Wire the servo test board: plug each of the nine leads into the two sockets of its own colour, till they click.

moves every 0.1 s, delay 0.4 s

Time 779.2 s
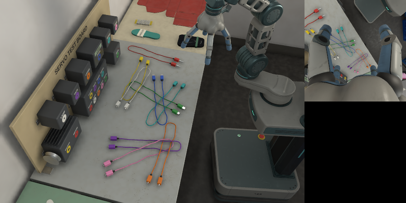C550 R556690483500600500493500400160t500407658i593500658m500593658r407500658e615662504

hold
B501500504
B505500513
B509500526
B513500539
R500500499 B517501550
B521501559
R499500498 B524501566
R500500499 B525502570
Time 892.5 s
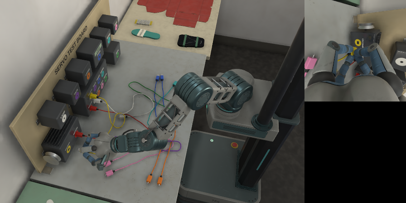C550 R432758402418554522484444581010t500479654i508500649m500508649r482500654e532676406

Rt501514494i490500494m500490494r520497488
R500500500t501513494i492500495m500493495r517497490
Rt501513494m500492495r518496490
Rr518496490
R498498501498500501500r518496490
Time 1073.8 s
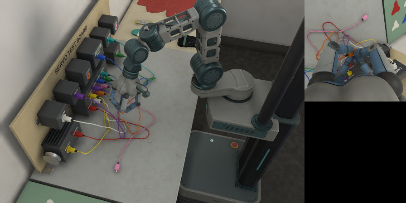C550 R468728435471593478404474514009t500480654i508500650m500508649r481500654e551643469

R490492529498528513500
R491492527499528515500
R491492526501527516500
R491492525502525515500
R486494523503522512500
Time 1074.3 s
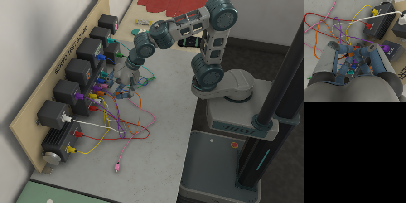C550 R462724451450586492427464558009t500480654i508500650m500508649r481500654e559643469

R480497521503518508500
R473500518502511503500r542499464
R469502514500505498500r542499464
R471502512499501497500t500528482i471500474m500471474r540499467
R476503509499500498500t500523486i476500481m500477481r535498474
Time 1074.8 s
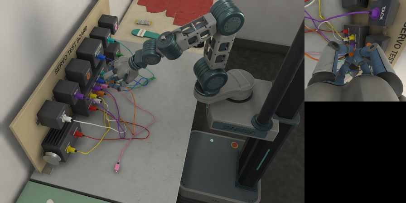C550 R455720465433571521471449581009t500480654i508500650m500508649r481500654e563643462

R482502506500499499500t500522487i478500483m500479483r533498476
R486501504m500479484r533498477
R492500503t500520489i480500485m500480485r531498479
Rr531498479
Rr531498479
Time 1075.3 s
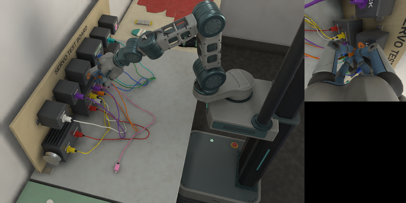C550 R441721472437573525476450583010t500480654i509500650m500508650r481500654e548644461

Rr531498479
Rr531498479
Rr531498479
Rr531498479
Rr531498479
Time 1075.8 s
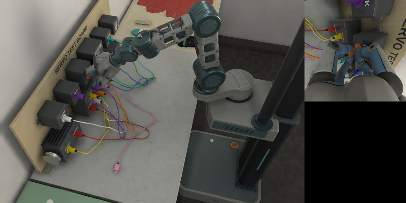C550 R438721473436573525475450583010t500480654i509500650m500508650r481500654e544644461

Rt500516492i486500491m500486491r525498485
R498500500500501499500t500512495i492500495m500492495r519497490
R496500499500502499500r519497490
R494500499500502499500r519497489
R495501500r519497489
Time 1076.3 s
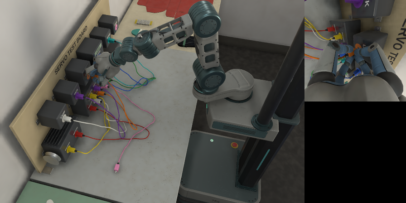C550 R438721473436573525475450583010t500479655i509500650m500508650r481500654e544644461

R496500502r520497489
R496499502r520497489
R496499501500500502500r520497489
R495500501501500505500t501516491i486500490m500486490r525497484
R496500501501500505500t501520489i481500486m500481486r530497480
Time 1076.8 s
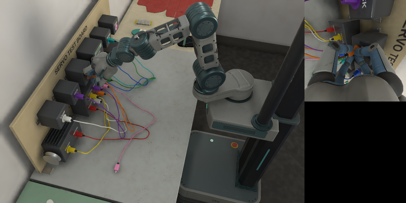C550 R436722473438574526476450583011t500479655i510500650m500509650r480500655e542645461

Rt501523486i477500482m500477482r534497475
R496499501500500502500t501526484i473500478m500473478r538498471
Rt501529481i470500474m500470474r541498466
Rt501530479i468500471m500469471r543498463
R497500501501500506500r542498463
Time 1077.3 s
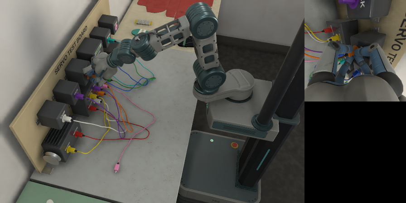C550 R436722473435571527478449583010t500480655i509500650m500509650r481500654e542645460

R497500501503500513500r542498464
R497500501505500517500t501529480r542498464
R496499502505500519500t501529480r542498464
R495498502504500517500t501529480r542498464
R493498502503500513500t501529480r542498464
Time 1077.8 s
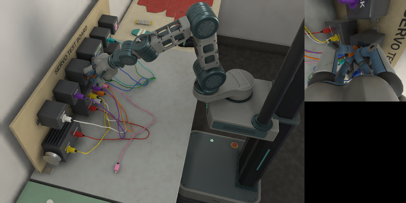C550 R436722473431567528481447582009t500480654i508500650m500508649r481500654e542645460

R492497502502500509500t501529480r542498464
R490497503
R489496503
R488496504
hold
